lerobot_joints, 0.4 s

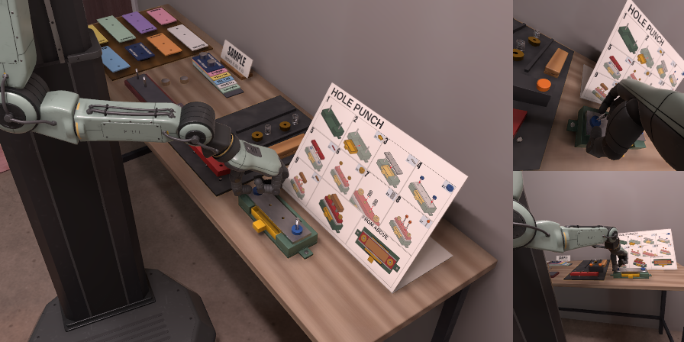R joints -67 -14 101 9 -49 -14, 195 388 36, 0 4 -100, 21 98 4, 19, tips 22 29 129, 23 82 131, 8 53 88, -14 48 79. Torso joints 815. Base. Camera 1073 6 921, -70 30 -65, 39 92 0
{"j1.pos": -67.3, "j2.pos": -14.0, "j3.pos": 100.8, "j4.pos": 9.1, "j5.pos": -48.6, "j6.pos": -14.2, "grip.pos": 16, "thumb_x.pos": 21.8, "thumb_y.pos": 29.4, "thumb_z.pos": 129.0, "index_x.pos": 23.0, "index_y.pos": 81.5, "index_z.pos": 131.1, "middle_x.pos": 8.2, "middle_y.pos": 52.6, "middle_z.pos": 88.1, "ring_x.pos": -13.5, "ring_y.pos": 48.4, "ring_z.pos": 78.9, "t1.pos": 814.8, "forward.pos": 0.0, "left.pos": 0.0, "turn_left.pos": 0.0}

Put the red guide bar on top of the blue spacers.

{"j1.pos": -67.3, "j2.pos": -14.6, "j3.pos": 107.3, "j4.pos": 8.4, "j5.pos": -54.3, "j6.pos": -13.0, "grip.pos": 16, "thumb_x.pos": 21.9, "thumb_y.pos": 29.6, "thumb_z.pos": 128.9, "index_x.pos": 23.1, "index_y.pos": 81.6, "index_z.pos": 131.1, "middle_x.pos": 8.2, "middle_y.pos": 52.4, "middle_z.pos": 89.7, "ring_x.pos": -13.6, "ring_y.pos": 48.4, "ring_z.pos": 79.4, "t1.pos": 814.8, "forward.pos": 0.0, "left.pos": 0.0, "turn_left.pos": 0.0}
